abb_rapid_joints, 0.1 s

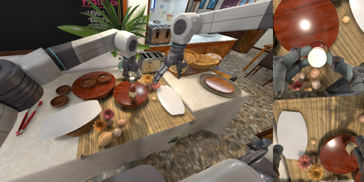R joints -8 136 14 105 -47 75 111, 469 -318 344, 0 0 -100, 0 100 0, 126, tips 0 -75 146, 12 74 147, -12 74 147. L joints 107 -1 -90 57 -85 82 -71, 590 -155 284, 18 -16 -97, -65 -76 0, 22, tips 0 20 144, 12 -19 146, -12 -20 146. Torso joints 260. Camera 141 -29 635, 68 -24 -70, -30 -95 3
T_ROB_R: MoveAbsJ [-7.8,136.1,14.1,105.2,-47.4,75.2,111.4], vmax, fine, tool0;
T_ROB_R: g_MoveTo 126.1;
T_ROB_R: Set_thumb [0.0,-74.9,145.6];
T_ROB_R: Set_index [11.5,73.6,146.7];
T_ROB_R: Set_middle [-11.5,73.6,146.7];
T_ROB_L: MoveAbsJ [106.8,-1.2,-90.4,57.5,-85.3,81.8,-71.0], vmax, fine, tool0;
T_ROB_L: g_MoveTo 21.9;
T_ROB_L: Set_thumb [0.0,19.6,144.2];
T_ROB_L: Set_index [11.5,-19.4,146.2];
T_ROB_L: Set_middle [-11.5,-19.5,146.1];
Set_torso [259.9];

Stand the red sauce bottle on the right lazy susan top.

T_ROB_R: MoveAbsJ [-7.6,136.0,14.0,105.4,-47.5,75.2,111.4], vmax, fine, tool0;
T_ROB_L: MoveAbsJ [105.5,-5.5,-90.6,45.4,-85.4,81.2,-79.0], vmax, fine, tool0;
T_ROB_L: g_MoveTo 7.0;
T_ROB_L: Set_thumb [0.0,-4.1,133.4];
T_ROB_L: Set_index [11.5,0.2,138.8];
T_ROB_L: Set_middle [-11.5,0.1,138.7];
